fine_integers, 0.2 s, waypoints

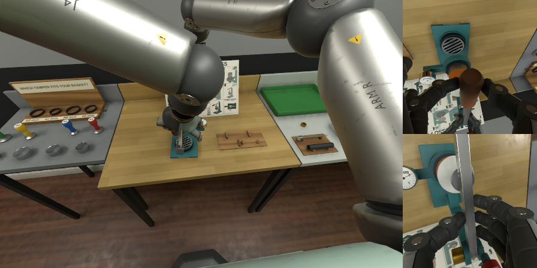R 679 6 282, 2 31 -95, 9 95 31, 7, tips 0 -14 145, 23 11 147, 0 11 146, -23 12 146. L 496 23 276, 48 18 -86, 9 96 26, 22, tips 0 22 143, 23 -78 145, 0 -18 145, -23 -78 145. Base. Camera 134 -10 642, 66 -8 -74, -13 -99 0
67903,599,28222,1501,30923,4933,729,0,-1358,14465,2303,1101,14669,0,1141,14635,-2303,1160,14588,49560,2307,27597,2013,26234,3121,2157,0,2155,14340,2303,-7783,14476,0,-1772,14491,-2303,-7755,14512,0,0,0

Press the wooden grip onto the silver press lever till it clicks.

67900,591,28237,1491,30916,4949,0,0,1986,12314,2303,-947,13720,0,-554,13789,-2303,-518,13810,49621,2297,27612,2010,26227,3122,680,0,-954,12794,2303,-7777,14477,0,2718,11454,-2303,-7831,14520,3,0,-1
